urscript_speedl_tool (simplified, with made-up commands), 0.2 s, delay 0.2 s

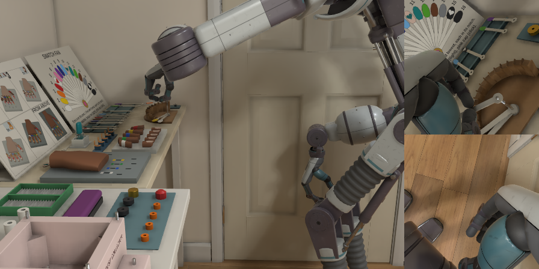R 483 758 1664, 58 77 -25, -72 63 29, 37, tips 21 29 153, 30 87 155, 6 87 154. L -173 352 1647, -8 99 -12, 89 1 -45, 0, tips 24 -45 133, 27 -70 135, 9 -54 85. Base. Camera 1204, -1 28 96, 100 2 0

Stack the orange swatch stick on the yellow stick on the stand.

right: speedl(in_tool([0.000, 0.000, 0.000, 0.00, 0.00, 0.00]), a=5)
right: rq_move(176)
right: set_thumb([0.000, 0.000, 0.000])
right: set_index([0.000, 0.000, 0.000])
right: set_middle([0.000, 0.000, 0.000])
left: speedl(in_tool([0.006, -0.005, 0.003, 0.00, 0.00, 0.00]), a=5)
left: rq_move(255)
left: set_thumb([0.000, 0.000, 0.000])
left: set_index([0.000, 0.000, 0.000])
left: set_middle([0.000, 0.000, 0.000])
set_base([0.000, 0.000, 0.00])
